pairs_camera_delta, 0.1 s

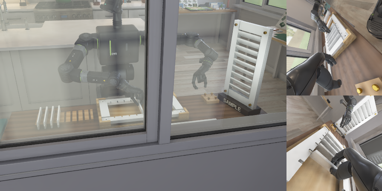R -26 49 1709, 24 93 27, 96 -27 9, 5, tips 15 37 124, 24 57 125, 7 58 124, -10 43 56, -22 41 51. L 375 -59 1802, 15 99 6, 92 -16 35, 53, tips 15 -13 124, 24 -81 126, 6 -81 125, -10 -40 66, -22 -39 59. Base. Camera 1653, 1 -89 -45

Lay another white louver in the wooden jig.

R: position x=+5 y=+3 z=+3 rotation rx=+0.0 ry=-0.1 rz=+0.1 grip=-5 thumb thumb_x=+2 thumb_y=+15 thumb_z=-5 index index_x=-2 index_y=-7 index_z=-3 middle middle_x=-1 middle_y=-7 middle_z=-3 ring ring_x=+0 ring_y=+0 ring_z=+0 little little_x=+0 little_y=+0 little_z=+0 | L: position x=+0 y=+0 z=+0 grip=+1 thumb thumb_x=+0 thumb_y=+0 thumb_z=+0 index index_x=+0 index_y=+0 index_z=+0 middle middle_x=+0 middle_y=+0 middle_z=+0 ring ring_x=+0 ring_y=+1 ring_z=-1 little little_x=+1 little_y=+0 little_z=+0 | base forward=+0 left=+0 turn_left=+0.0
